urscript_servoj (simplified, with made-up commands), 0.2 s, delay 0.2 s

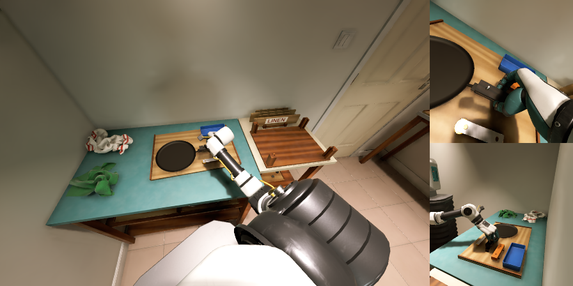R joints 9 22 95 11 -64 33, 513 -378 855, 12 14 -98, 89 -45 5, 27, tips 15 26 124, 24 67 125, 6 67 125, -10 40 61, -21 40 55. Torso joints 391. Base. Head -38 47. Camera 61 -54 1493, 53 -42 -74, -62 -79 1
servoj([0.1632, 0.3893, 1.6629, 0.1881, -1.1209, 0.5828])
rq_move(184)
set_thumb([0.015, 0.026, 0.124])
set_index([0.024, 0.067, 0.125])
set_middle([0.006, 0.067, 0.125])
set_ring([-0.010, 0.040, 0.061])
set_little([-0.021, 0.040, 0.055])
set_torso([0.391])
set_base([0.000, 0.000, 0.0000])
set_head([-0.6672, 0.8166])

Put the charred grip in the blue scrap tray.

servoj([0.1782, 0.4226, 1.7401, 0.2144, -1.2099, 0.6009])
rq_move(223)
set_thumb([0.017, 0.047, 0.118])
set_index([0.023, 0.056, 0.122])
set_middle([0.005, 0.056, 0.121])
set_ring([-0.010, 0.041, 0.057])
set_little([-0.021, 0.041, 0.052])
set_base([0.000, 0.000, 0.0001])
set_head([-0.6649, 0.8162])
